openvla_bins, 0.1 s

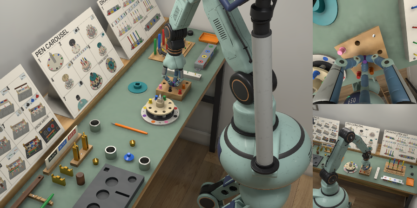R 75 -93 1982, 0 79 61, 98 -12 16, 7, tips 0 -11 146, 10 6 147, -11 6 146. Base. Camera 1187, 0 -79 -61

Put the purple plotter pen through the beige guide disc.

128 122 123 128 128 128 0 128 128 128 128 128 128 128 128 128 128 128 128
